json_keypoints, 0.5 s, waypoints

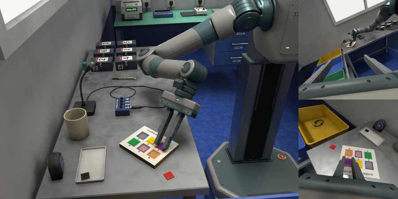R 437 -607 37, 46 -47 -76, -71 -70 0, 24. L 526 24 254, -8 -95 -31, -96 15 -23, 128. Camera 1110 -669 615, -86 3 -52, 6 100 -4
{"right": {"points": [382.4, -550.7, 127.2, 453.1, -591.3, 36.5, 421.8, -622.3, 36.6]}, "left": {"points": [535.4, 137.9, 291.9, 454.9, 35.8, 237.4, 597.2, 13.0, 271.1]}}

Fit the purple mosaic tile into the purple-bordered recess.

{"right": {"points": [382.1, -558.7, 137.7, 451.4, -601.0, 47.3, 423.5, -628.6, 47.3]}, "left": {"points": [535.1, 137.8, 291.7, 454.6, 35.7, 237.2, 596.9, 12.8, 271.0]}}
